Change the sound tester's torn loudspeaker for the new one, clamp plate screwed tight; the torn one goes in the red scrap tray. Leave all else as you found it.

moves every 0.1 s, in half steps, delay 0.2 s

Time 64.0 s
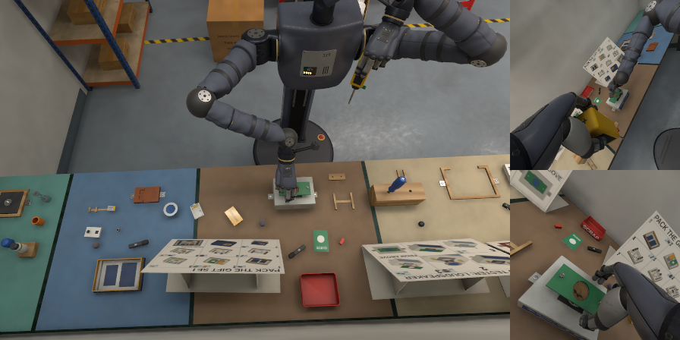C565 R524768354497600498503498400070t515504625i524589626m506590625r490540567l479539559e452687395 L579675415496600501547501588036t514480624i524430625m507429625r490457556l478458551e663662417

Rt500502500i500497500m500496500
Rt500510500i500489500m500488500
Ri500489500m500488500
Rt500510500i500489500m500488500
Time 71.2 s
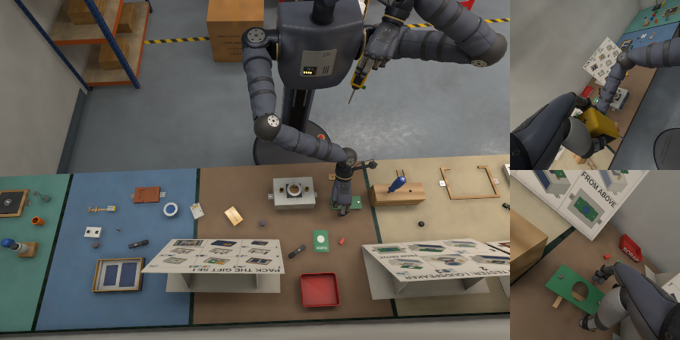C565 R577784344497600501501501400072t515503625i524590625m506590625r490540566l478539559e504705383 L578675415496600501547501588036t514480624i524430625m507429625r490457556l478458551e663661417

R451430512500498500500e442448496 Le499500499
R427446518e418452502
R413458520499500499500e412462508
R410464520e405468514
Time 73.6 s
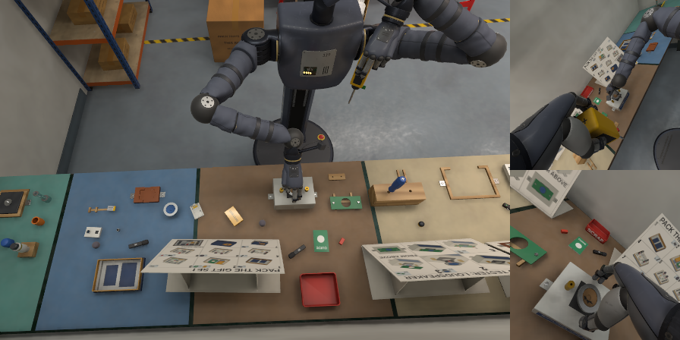C565 R530769354500600500503500400074t515502625i524591626m506592625r490540566l478539559e454692393 L578675415496600501547501588036t514480624i524430625m507429625r490457556l478458551e663662417

hold
Rt500503500i500496500m500496500
Rt500510500i500489500m500488500
Rt500510500i500489500m500488500
Rt500510500i500490500m500489500
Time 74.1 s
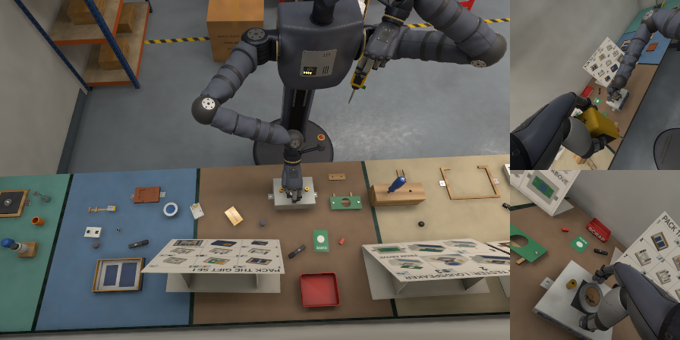C565 R530770354500600500503500400071t515504625i524589626m506590625r490540566l478539559e454694393 L578675415496600501547501588036t514480624i524430625m507429625r490457556l478458551e663662417

Rt500502500
Ri500499500m500499500
Rt500506500i499498500m500497499r500500499l500501499
Rt500512498i499495499m500495498r500500497l501500497
Rt500514498i499494499m500494498l501501497
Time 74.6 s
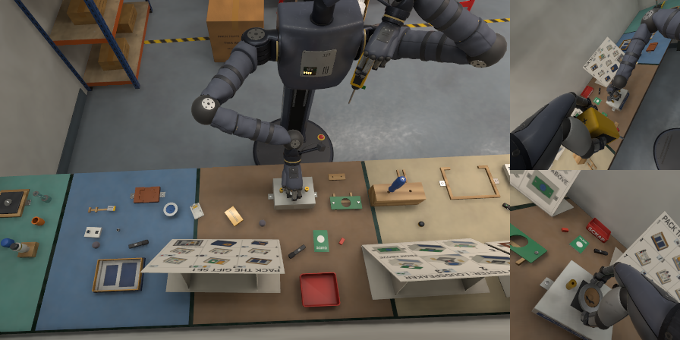C565 R530770354500600500503500400054t515511625i524579626m506579626r490540566l478539559e454694393 L578675415496600501547501588036t514480624i524430625m507429625r490457556l478458551e663662417

Rt501515498i499492499m500491498r500500497
Ri499491499r500500497l501501498
Rl500500498
Rr499500497l500500498
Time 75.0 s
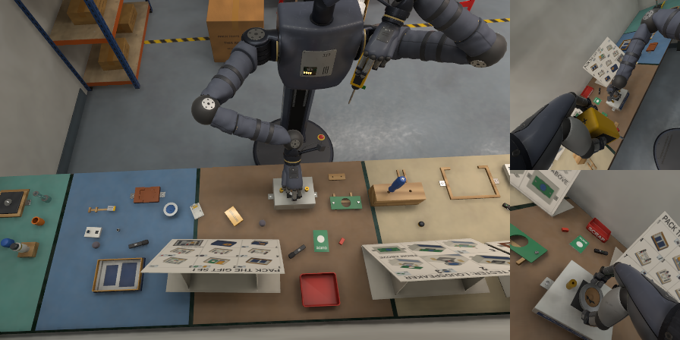C565 R530770354500600500503500400051t516513624i524578625m506579625r491540562l479540556e454694393 L578675415496600501547501588036t514480624i524430625m507429625r490457556l478458551e663662417

R500496503
R500478503t500515498r500500497l500501498e499480501
R499456501
R496436501
R487430501r500501498l500501498
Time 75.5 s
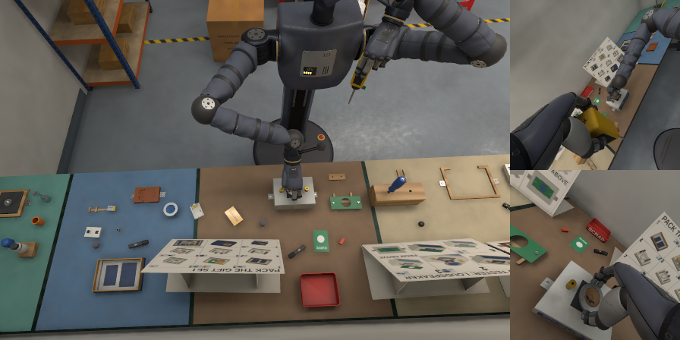C565 R530769354500600500503500400051t516512624i524578625m506579625r490540559l479540554e454692393 L578675415496600502548501588036t514480624i524430625m507429625r490457556l478458551e663661417

R452444498
R417466495e431478555
R397480497i500493499r499502499
R392486498
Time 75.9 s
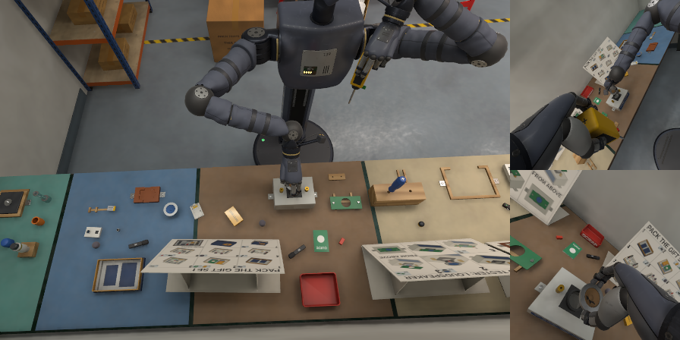C565 R526756354499600500503500400051t515512624i524578625m506578625r490541557l478541551e448686398 L579675415496600502547501588036t514480624i524430625m507429625r490457556l478458551e663661417

R394488497
R395488496e437504579
R398488496
R407488496
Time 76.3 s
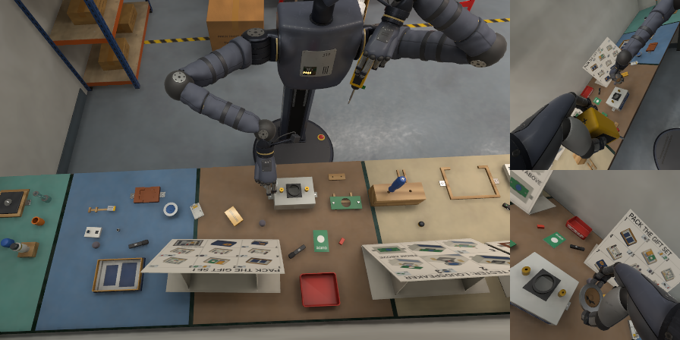C565 R503752353500600500503500400051t515512624i524578625m506578625r490543556l478542551e431685414 L578675415496600501548501588036t514480624i524430625m507429625r490457556l478458551e663662417

R427492497
R449494498
R475496499
hold
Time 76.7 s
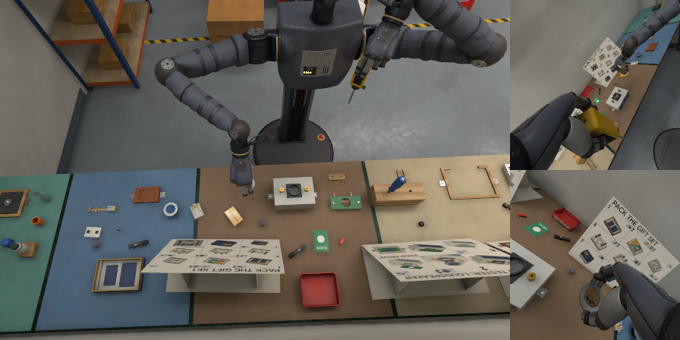C565 R484750352500600500503500400051t515512624i524578625m506578625r490543556l478542551e422687428 L578675415496600501547501588036t514480624i524430625m507429625r490457556l478458551e663661417

hold
R500500500
B500500501
B501500508
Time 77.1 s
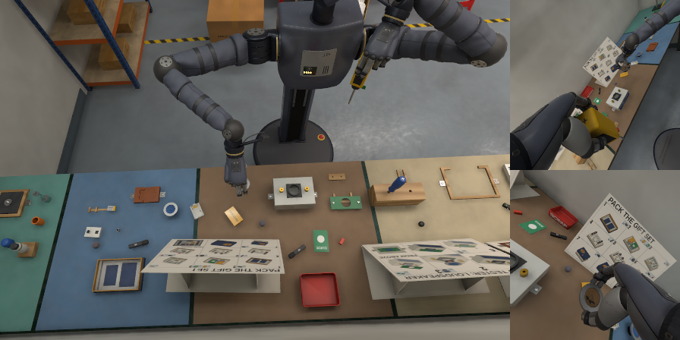C565 R480750352500600500503500400051t515512624i524578625m506578625r490543556l478542551e421688431 L578675415496600502547501588036t514480624i524430625m507429625r490457556l478458551e663661417

B504500521
R504500499 L503498500 B507500536
B510500549
R506498497 B512501560
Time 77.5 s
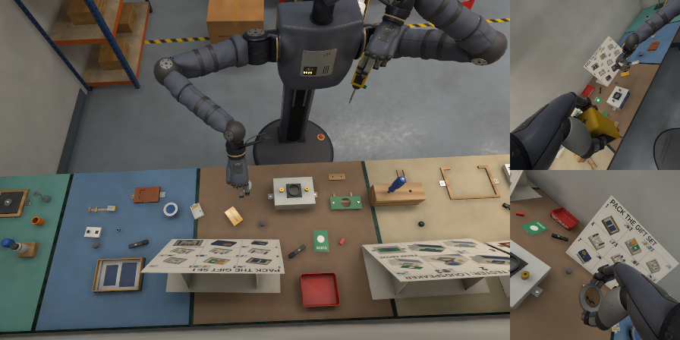C565 R483750349500600500506500400051t515512624i524578625m506578625r490543556l478542551e422688427 L580675416496600501545501589036t514480624i524430625m507429625r490457556l478458551e664661419

L503498500 B513501568
B513501572
R501498501 B514501572
B514501570
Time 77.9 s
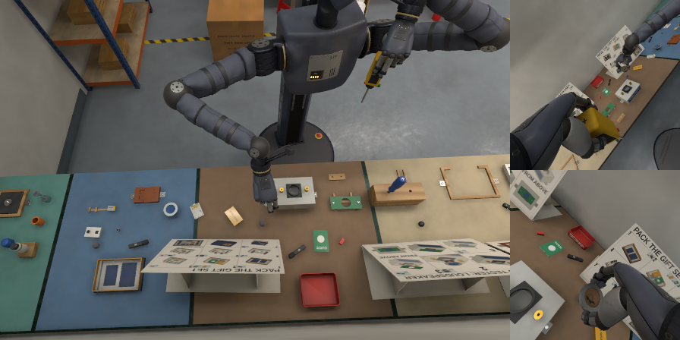C565 R509750335500600500523500403051t515512624i524578625m506578625r490543556l478542551e435688400 L592675416496600501529500596036t514480624i524430625m507429625r490457556l478458551e674661435

B513501565
R499500501 B511501557
B508501545
B506500532
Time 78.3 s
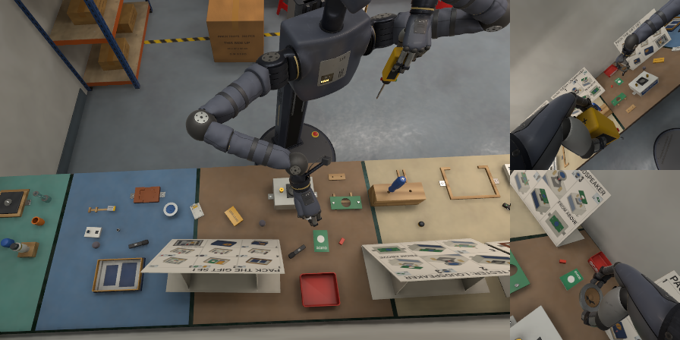C565 R542750323500600500543500410051t515512624i524578625m506578625r490543556l478542551e456688372 L606675421496600500509501600036t514480624i524430625m507429625r490457556l478458551e683661456

R494498503 B503500517
hold
R494500500
hold
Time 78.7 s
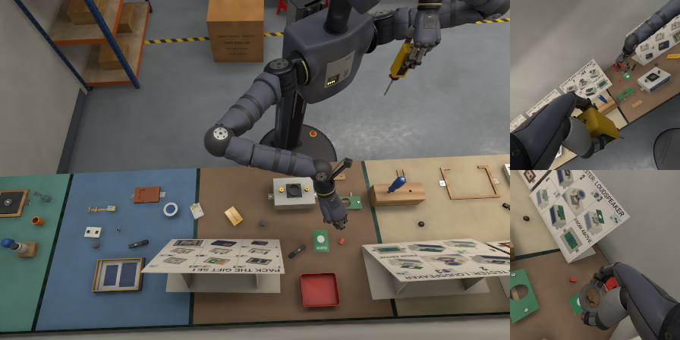C565 R559750321499600500552500415051t515512624i524578625m506578625r490543556l478542551e468688360 L613675424496600499498501600036t514480624i524430625m507429625r490457556l478458551e685661467

hold
Rt502515498i498493499
L500498500
hold
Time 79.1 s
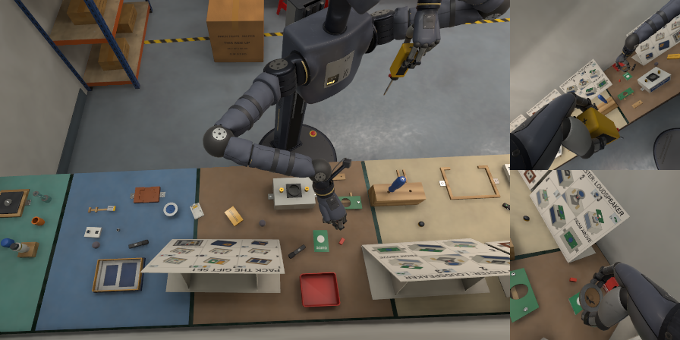C565 R558750321500600500552500415051t515512624i524578625m506578625r490543556l478542551e467688360 L612675424496600499498501600036t514480624i524430625m507429625r490457556l478458551e685661467

hold
R495502477500502500500
R491504451500506500500
R486508426500510500500t500516498
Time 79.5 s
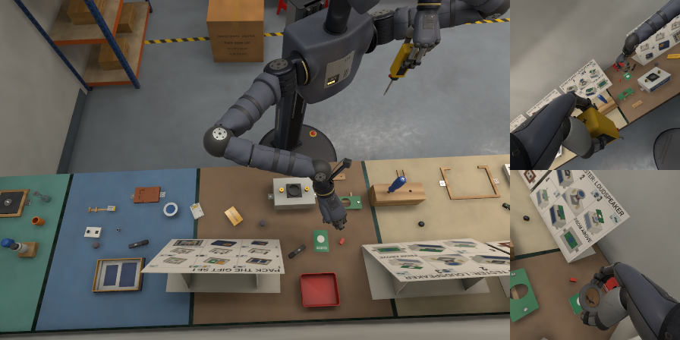C565 R558750321500600500552500415051t516512624i523578625m506578625r490543556l478542551e467688360 L612675424496600499498501600036t514480624i524430625m507429625r490457556l478458551e685661467

R483510407500512500500
R481510400500512500500
R480510399499514499500
R480510399499514499500e541496476
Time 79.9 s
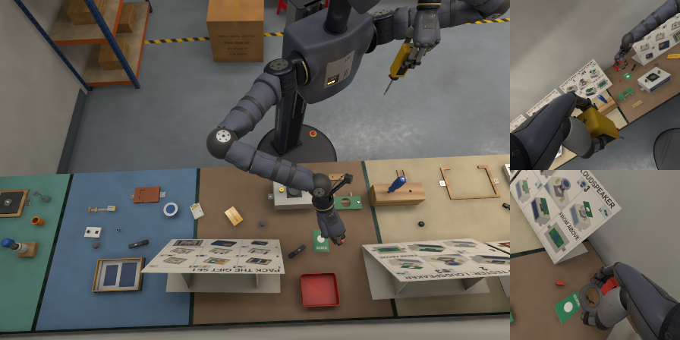C565 R555752306500600500546501411051t516512624i523578625m506578625r490543556l478542551e470688358 L612675424496600499498501600036t514480624i524430625m507429625r490457556l478458551e685661467

R479510397497514500500t499515498i500492499
R480510396499512501500
R480514399500512500500
R484528412499512499500
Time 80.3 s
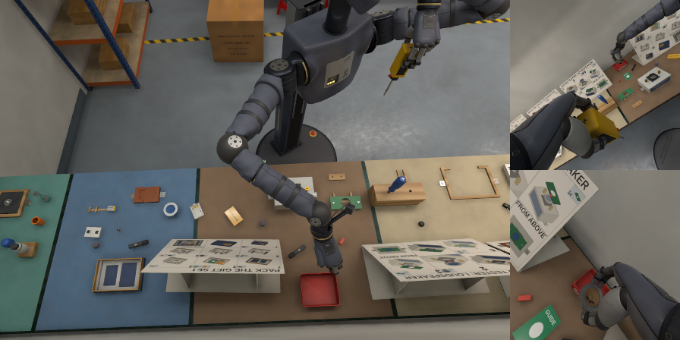C565 R551754284500600500537500407051t516512624i523578625m506578625r490543556l478542551e478688353 L612675424496600499498501600036t514480624i524430625m507429625r490457556l478458551e685661467

R486546431497510500500
R492550461
R496542487
R500524500
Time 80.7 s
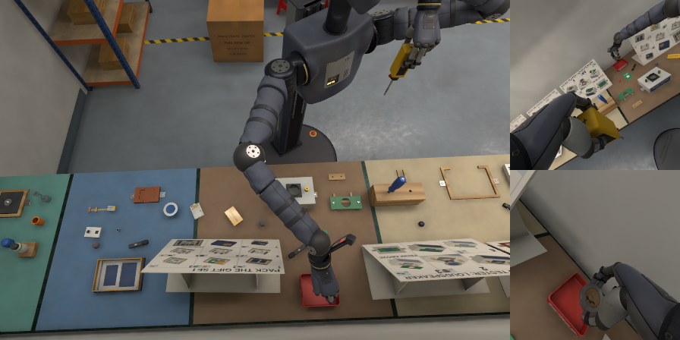C565 R548761265500600501530501405051t515512624i524578625m506578625r490543556l478542551e490693348 L612675424496600499498501600036t514480624i524430625m507429625r490457556l478458551e685661467

hold
hold
hold
hold
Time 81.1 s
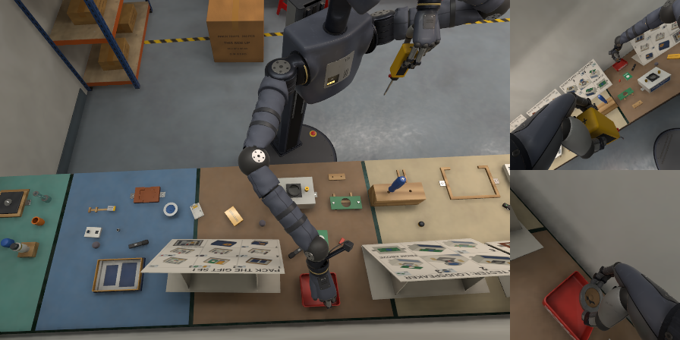C565 R548766263500600500529500404051t515512624i524578625m506578625r490543556l478542551e492696347 L612675424496600499498501600036t514480624i524430625m507429625r490457556l478458551e685661467

hold
Rt502516498i499493499
R499498501
hold
hold
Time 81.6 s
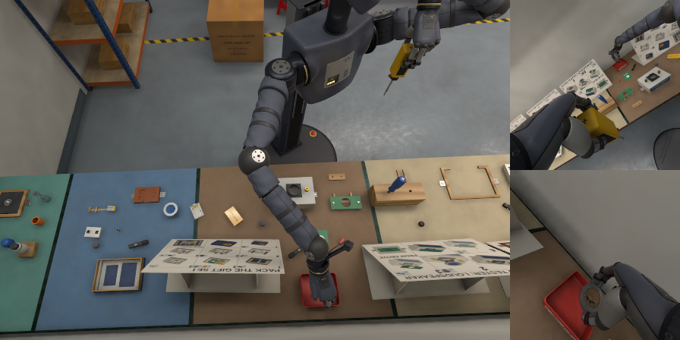C565 R548766263500600500529500404051t515512624i524578625m506578625r490543556l478542551e492696347 L612675424496600499498501600036t514480624i524430625m507429625r490457556l478458551e685661467

hold
R502520496e512502495
R503542494
R504552496
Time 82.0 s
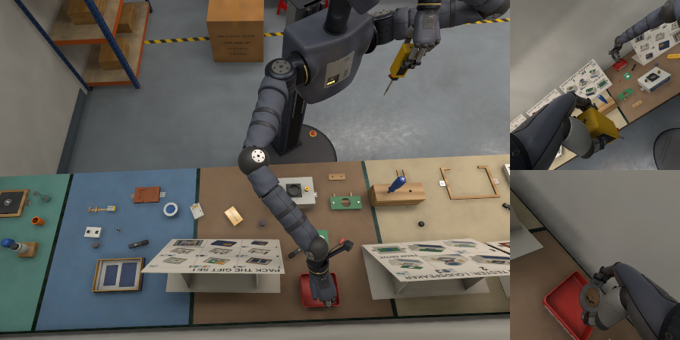C565 R547767263500600500529500404051t516512624i524578625m506578625r490543556l478542551e492696347 L612675424496600499498501600036t514480624i524430625m507429625r490457556l478458551e685661467

R500552497
R500542500
R499528501t500512499i499495499m500494499
R500512500t500504500i500498500m500498500
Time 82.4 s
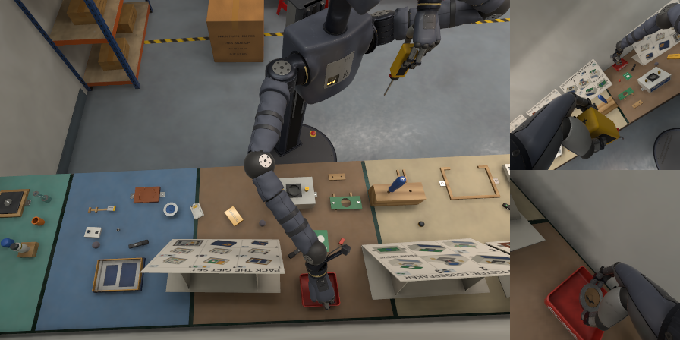C565 R548778262500600500529500404051t516512624i524578625m506578625r490543556l478542551e496700346 L612675424496600499498501600036t514480624i524430625m507429625r490457556l478458551e685662467

Rt500499500i500501500m500501500
Rt500498500i500502500m500502500
Rt500497500i500503500m500503500
Rt500496500i500504500m500504500
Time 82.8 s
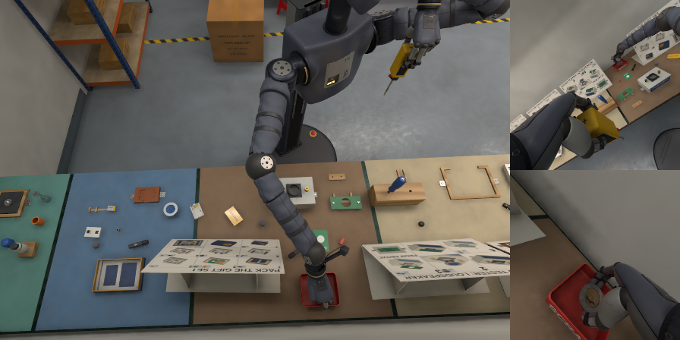C565 R548781262500600500529500404054t516510624i524579625m506579625r490543556l478542551e497703346 L612675424496600499498501600036t514480624i524430625m507429625r490457556l478458551e685661467

Rt500493500i500509500m500508500r500500503l500499504
Rt500496500m500507500r500499504l500499503
Rr500498507l501498506
Rm500504500r500499504l500499503
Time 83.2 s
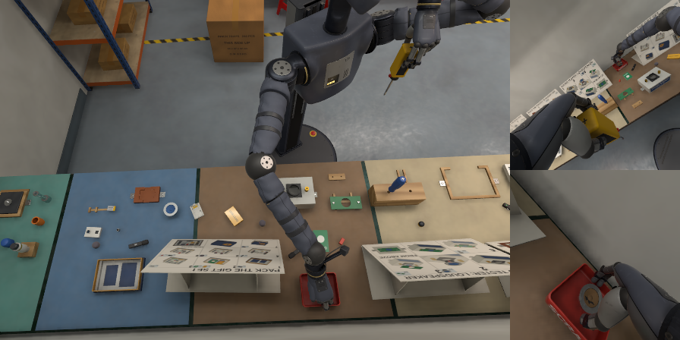C565 R548780262500600500529500404065t516505624i524586625m506585625r490543557l478541553e497703346 L612675424496600499498501600036t514480624i524430625m507429625r490457556l478458551e685662467

Rt499500500r500501503l500500503
Rm500504500r500500502l500500502
Rr500500502
Rm500504500
Rr500500501l501500501
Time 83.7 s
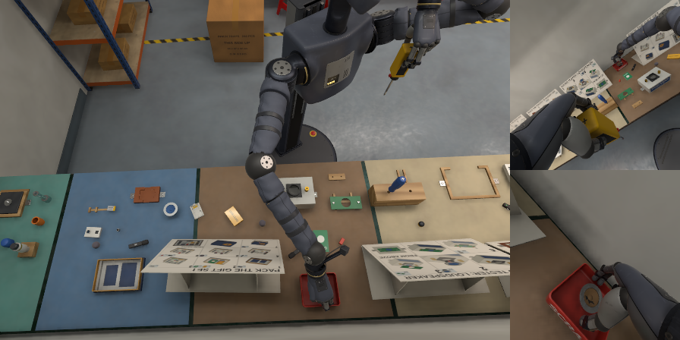C565 R548780262500600500529500404069t515504624i524589625m506588625r490542563l478540558e497702346 L612675424496600499498501600036t514480624i524430625m507429625r490457556l478458551e685662467

R500496500r500499501
R500478500
R499454501t500498500i500503500m500505500r500499501l500500501
R498428507m500502500
R496414520e466452510
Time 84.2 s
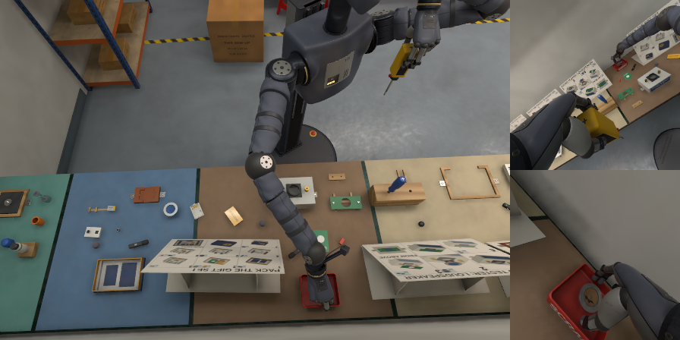C565 R548779262500600500529500404070t515504624i524589625m506591625r490541565l479540559e497702346 L612675424496600499498501600036t514480624i524430625m507429625r490457556l478458551e685662467

R488426549m500498500e443448520
R480448576e422464531
R474466592m500499500e418478538
R475470597e423484541
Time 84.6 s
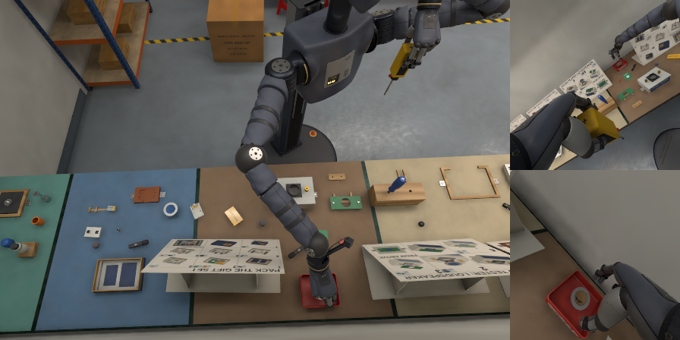C565 R547763267500600499529499404075t515503624i524592625m506593625r490540566l478539560e488692349 L612675424496600499498501600036t514480624i524430625m507429625r490457556l478458551e685661467

R475476599
R478474597
R476474592
R477478587
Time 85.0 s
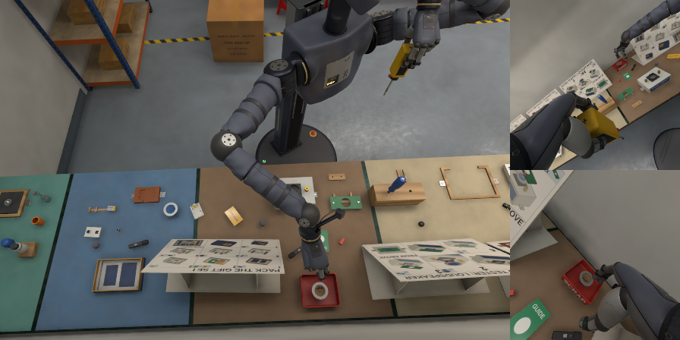C565 R541756287500600499529499404074t515502624i524592625m506591625r490540566l478539560e470689358 L612675424496600499498501600036t514480624i524430625m507429625r490457556l478458551e685662467

R483482567
R488488546
R495496524
R498500507
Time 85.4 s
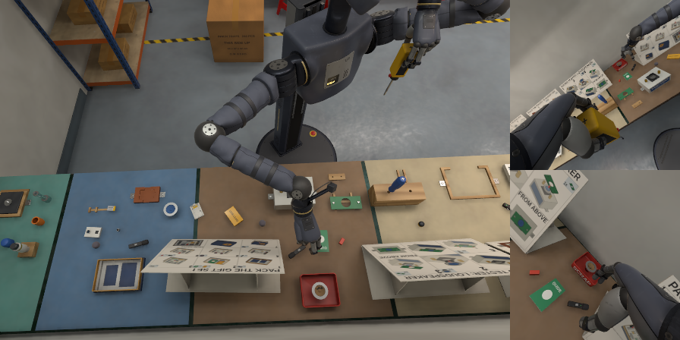C565 R537751305500600499529499404074t515502624i524592625m506591625r490540566l478539560e459691367 L612675424496600499498501600036t514480624i524430625m507429625r490457556l478458551e685662467

hold
hold
B500500499
B499500492
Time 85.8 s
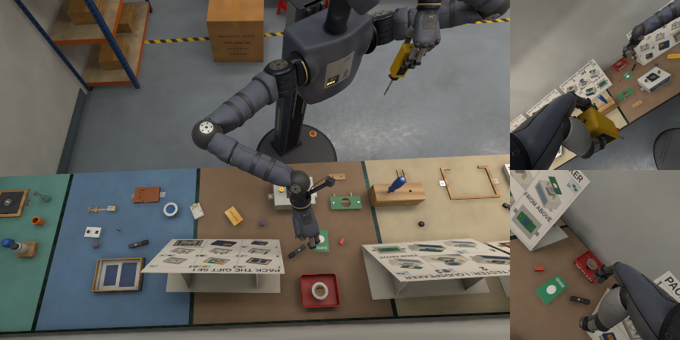C565 R536750308500600500529500404074t515502624i524592625m506591625r490540566l478539560e457692369 L612675424496600499498501600036t514480624i524430625m507429625r490457556l478458551e685662467

B496500479
B493500464
R494500503 B491500451
B489501440
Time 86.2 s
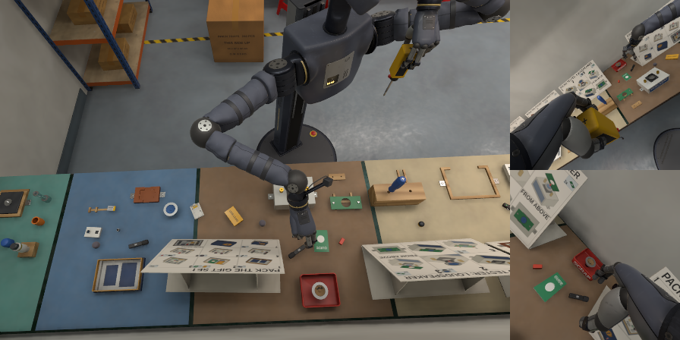C565 R532750309500600500527500404074t515502624i524592625m506591625r490540566l478539560e454692372 L611675423496600499501501600036t514480624i524430625m507429625r490457556l478458551e684662464

R496498501500502500500 L497498500 B487501432
B487501428
R499498501 B487501427
B487501429
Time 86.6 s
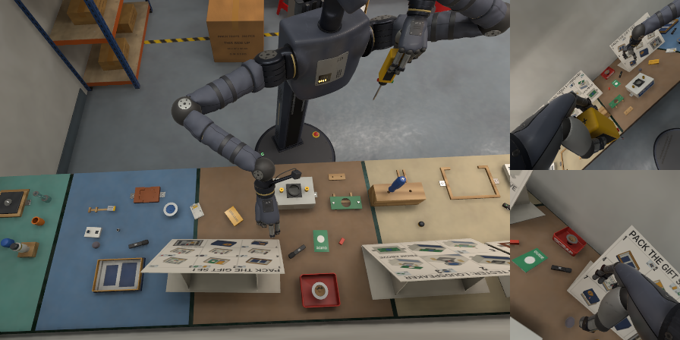C565 R502750319500600500509500400074t515502624i524592625m506591625r490540566l478539560e437692395 L600675418496600500518501598036t514480624i524430625m507429625r490457556l478458551e679662446

B487501435
B489501444
B492500455
R504500499 L503498500 B494500469
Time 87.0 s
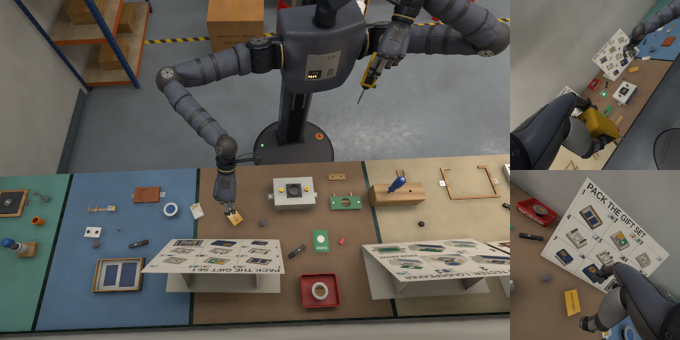C565 R468750339500600500488500401074t515502624i524592625m506591625r490540566l478539560e421692427 L585675415496600501538500592036t514480624i524430625m507429625r490457556l478458551e669662425

B497500483
R506500497
R503498497500498500500 L503498500
R501500499
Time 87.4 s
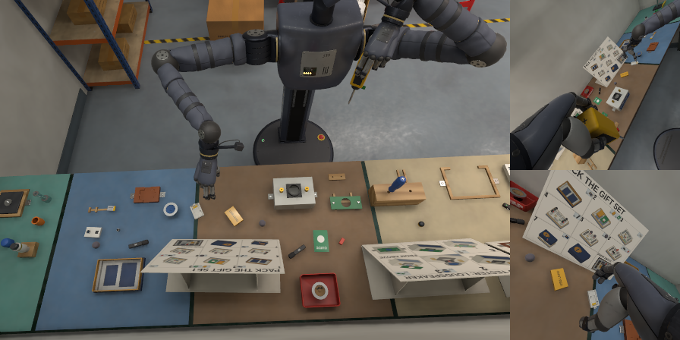C565 R454750351500600500478500403074t515502624i524592625m506591625r490540566l478539560e416692443 L578675415496600501547501588036t514480624i524430625m507429625r490457556l478458551e662662416

hold
hold
hold
hold
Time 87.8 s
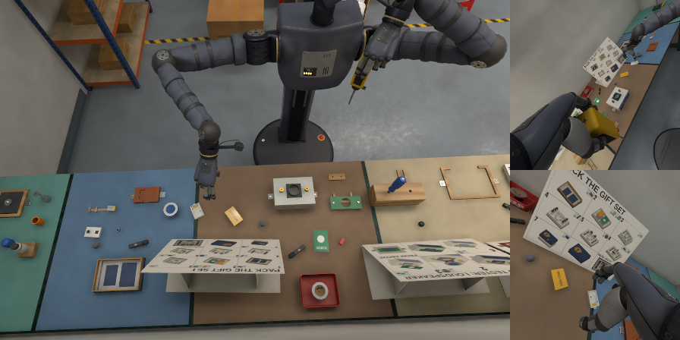C565 R455750351500600500479500402074t515502624i524592625m506591625r490540566l478539560e416692443 L578675415496600501547501588036t514480624i524430625m507429625r490457556l478458551e662662416

R480502496500498500500
R456506491500494500500
R433510486500490500500
R416512482500488500500
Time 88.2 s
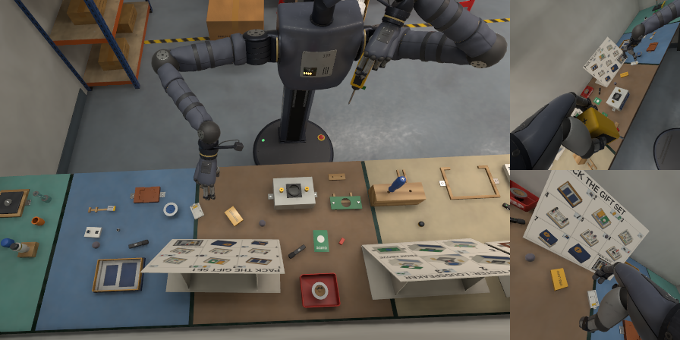C565 R453750350500600500479500402074t515502624i524592625m506591625r490540566l478539560e416692443 L579675415496600501547501588036t514480624i524430625m507429625r490457556l478458551e663662416

R407514479500488500500
R405514479500488500500
R406514481500488500500
R406514481499488501500
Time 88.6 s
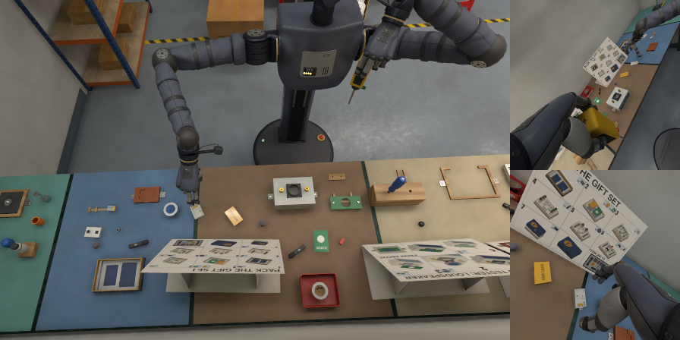C565 R437753346500600500487500401074t515502624i524592625m506591625r490540566l478539560e415694447 L578675415496600501547501588036t514480624i524430625m507429625r490457556l478458551e663662416

R406518481499486501500
R409524481499486501500
R431544484499490501500e511500468
R456560491
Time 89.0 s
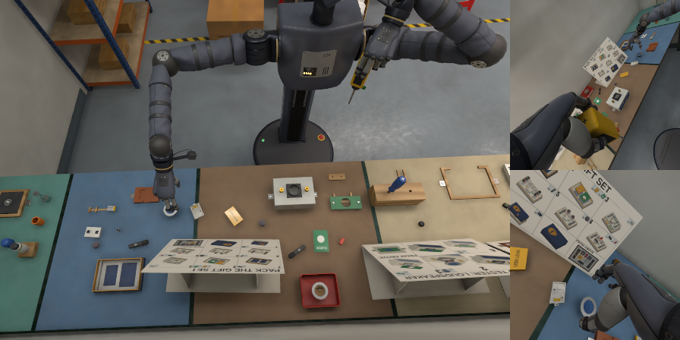C565 R416756342500600501497501400074t515502624i524592625m506591625r490540566l478539560e415695444 L578675415496600501547501588036t514480624i524430625m507429625r490457556l478458551e663662416

R480556496
R494542500
R501522501500498500500
hold
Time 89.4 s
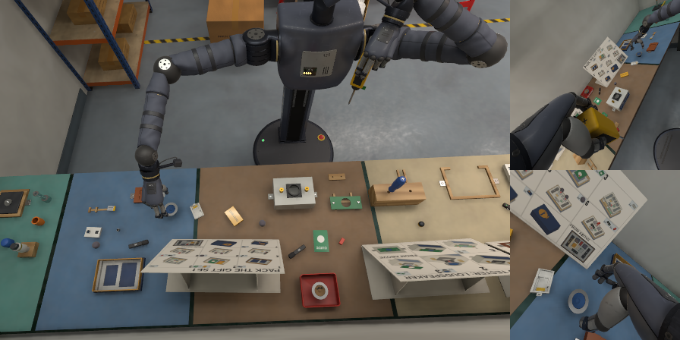C565 R405767339500600500501500400074t515502624i524592625m506591625r490540566l478539560e417696438 L578675415496600501547501588036t514480624i524430625m507429625r490457556l478458551e663661416

hold
hold
Lt503465488i498518495m499519492
hold
hold
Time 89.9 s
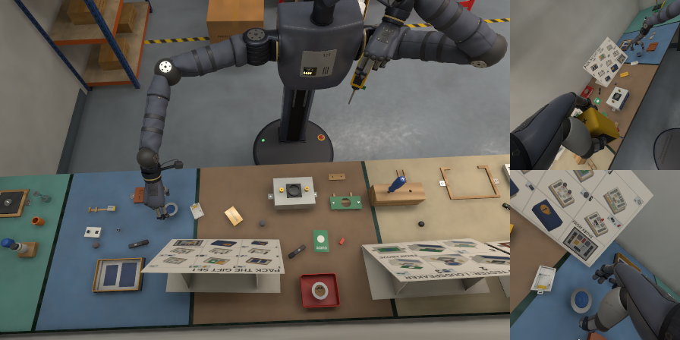C565 R406770340500600500502500400074t515502624i524592625m506591625r490540566l478539560e417697437 L578675415496600501547501588036t514480624i524430625m507429625r490457556l478458551e663661416

R501518499
R501538499
R501544499
R501540499
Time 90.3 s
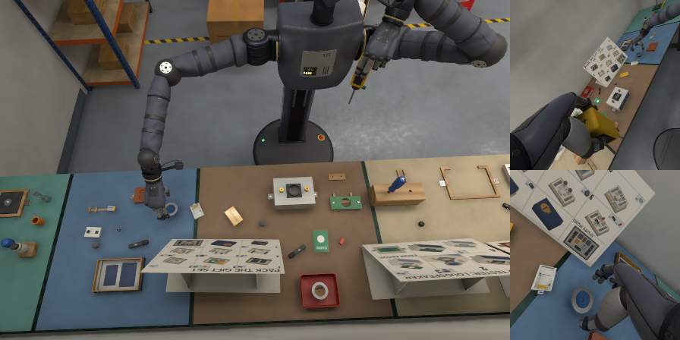C565 R406773339500600500502500400074t515502624i524592625m506591625r490540566l478539560e417697437 L578675415496600501547501588036t514480624i524430625m507429625r490457556l478458551e663661416

R501534499
R500526500
R500514500
R500506500
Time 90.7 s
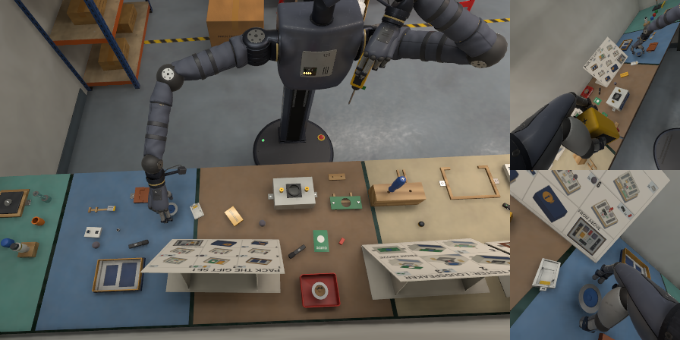C565 R406781339500600500502500400074t515502624i524592625m506591625r490540566l478539560e419700434 L578675415496600501547501588036t514480624i524430625m507429625r490457556l478458551e663661416

hold
Rt500505500i500495500m500496500
Rt500512500i500487500m500488500
Rt500512500m500488500
